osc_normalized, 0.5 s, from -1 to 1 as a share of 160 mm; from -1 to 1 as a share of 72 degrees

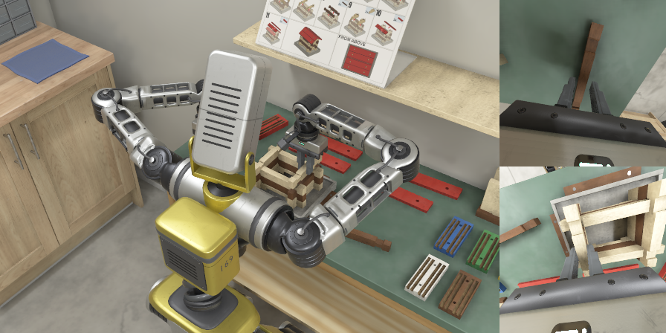R 361 -18 125, 0 0 -100, 0 100 0, 17. L 349 335 48, 0 0 -100, -100 -1 0, 28. Base. Camera -650 -665 1198, 57 48 -66, 62 -79 -4

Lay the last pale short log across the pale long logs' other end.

[0.002, 0.003, -0.099, 0.000, 0.000, 0.000, 0.99, -0.001, 0.005, -0.151, 0.000, 0.000, 0.000, 0.48, 0.000, 0.000, 0.000]
